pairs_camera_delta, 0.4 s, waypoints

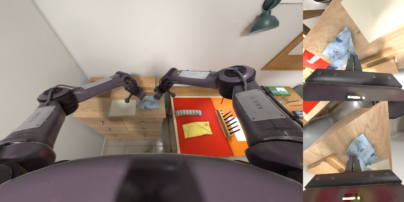R 34 -30 808, -31 41 86, -41 76 -51, 2. L -80 -27 808, 22 31 92, -74 -56 37, 2. Base. Head 0 56. Camera 1629, 0 -56 -83

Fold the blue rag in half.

R: position x=-1 y=+1 z=-1 rotation rx=+0.0 ry=+0.1 rz=+0.0 grip=-2 | L: position x=+0 y=+1 z=+0 rotation rx=-0.1 ry=-0.3 rz=-0.4 grip=-2 | base forward=+0 left=+0 turn_left=+0.0 | head pan=-0.1 tilt=+0.0
